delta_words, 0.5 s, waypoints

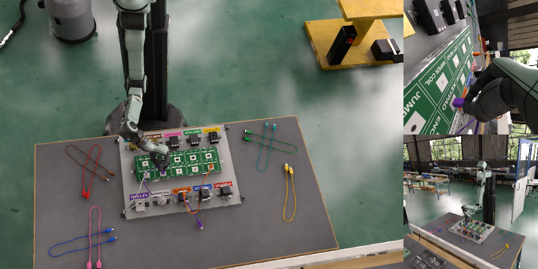R -41 1873 837, 19 75 -63, 98 -9 18, 0, tips 19 47 148, 22 66 149, 8 53 78, -14 51 70. Base. Camera 2754, 7 87 48, 100 -8 0

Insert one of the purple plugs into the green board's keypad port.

R left 1 down 11 near 3 tipaway 0 open 1t502516494i503482493m500499504r500499503 B500500500
